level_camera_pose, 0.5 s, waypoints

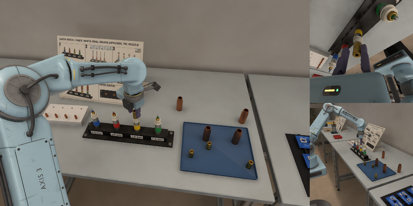R -83 572 529, 1 100 1, 74 0 -67, 30. Base. Camera 717, -2 70 71, 100 3 0
R479643382501600501574500433030 B500500500

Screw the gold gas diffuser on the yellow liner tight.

R481643384500600501600500500030
